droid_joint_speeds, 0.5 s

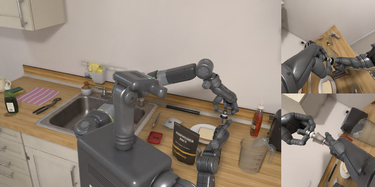R joints 17 7 -23 121 -13 -30 120, 518 -44 240, 54 79 29, 82 -58 5, 0, tips 64 97 79, 23 43 57, 5 43 52, -12 41 46, -28 38 49. L joints 108 10 -74 72 98 -74 2, 498 -93 313, 3 -2 -100, -44 90 -3, 3, tips 17 -34 104, 18 -61 107, 6 -43 70, -10 -41 62, -21 -40 56. Torso joints 316. Base. Camera -418 -475 865, 64 62 -45, 70 -71 2

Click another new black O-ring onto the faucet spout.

[0.00, 0.00, 0.00, 0.00, 0.00, 0.00, 0.00, 1.00, 0.000, 0.000, 0.000, 0.000, 0.000, 0.000, 0.000, 0.000, 0.000, 0.000, 0.000, 0.000, 0.000, 0.000, 0.000, 0.03, -0.01, 0.02, -0.03, 0.02, -0.03, -0.01, 1.00, 0.000, 0.000, 0.000, -0.001, 0.000, 0.000, 0.000, 0.000, 0.000, 0.000, 0.000, 0.000, 0.000, -0.001, -0.002, 0.000, 0.000, 0.000, 0.000]
